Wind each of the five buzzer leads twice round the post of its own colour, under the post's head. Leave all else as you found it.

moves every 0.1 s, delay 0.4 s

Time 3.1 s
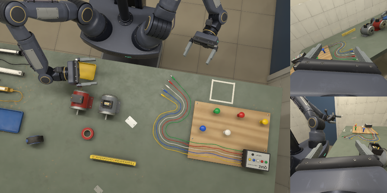C581 R442773326599507510511495401110e373707366 L560766338453507412421541546110e549710433

hold
R500497500 L500497500
R500490500e500491500 L500490500e500491500
R500482501e500482500 L500482501e500482500
R500476501e500477501 L500477501e499477500
R500474501e501476503 L500474501e497476499
R499476500e501477501 L500476500e498477499
R500480500e500480499 L500479500e500480500
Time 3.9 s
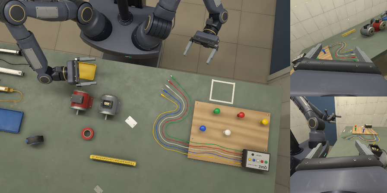C581 R442769326599507510511495401110e373703367 L560761338453507412421541546110e548706433

R500484500e499483497 L500484500e503483501
R500491501e498489496 L500491501e505489502
hold
hold
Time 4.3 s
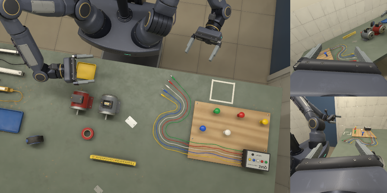C581 R442760326599507510511495401110e373695368 L561752338453507412421541546110e547698433

hold
hold
hold
B499503500
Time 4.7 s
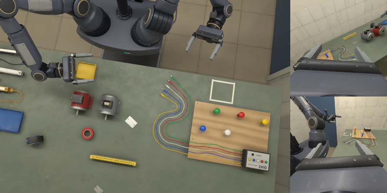C581 R442757326599507510511495401110e373691366 L561749338453507412421541546110e549694433

B497511500
B495520500
B493529500
B491536500
B489544500
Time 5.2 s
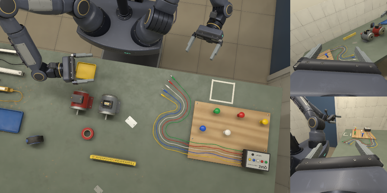C581 R443757326599507510511495401110e375691367 L561749338453507412421541546110e551694433

B488550500
B486555500
B485561500
B484564500
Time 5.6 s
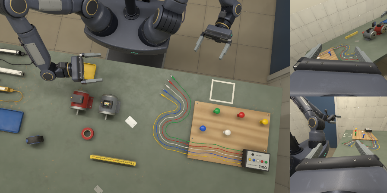C581 R454757326599507510511495401110e385691367 L573749338453507412421541546110e561694434

B484565500
B484566500
B484567500
B484566500
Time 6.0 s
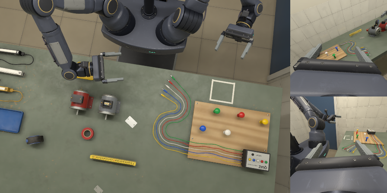C581 R483757328599507510511495401110e417691368 L601749339453507412421541546110e593694435

B484563500
B485560500
B486555500
L498499500 B488549500
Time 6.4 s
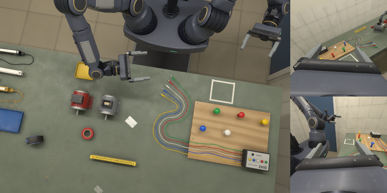C581 R513757329599507510511495401110e447691369 L631749340453507412421541546110e623694436

B490541500
B492533500
B493525500
B496516500
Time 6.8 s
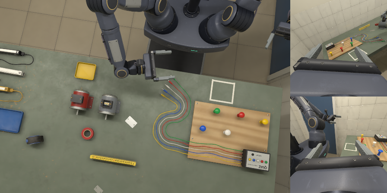C581 R536757330599507510511495401110e466691370 L654749341453507412421541546110e642694437

B498508500
hold
hold
hold
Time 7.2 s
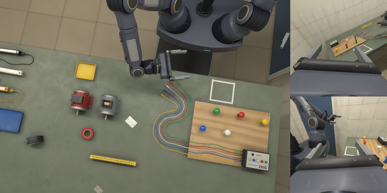C581 R553757330599507510511495401110e483691371 L671749342453507412421541546110e659694437

hold
R500499501 L494503496504504498460
R498498501 L486506491510508495460
R497497502 L479509485515513492460
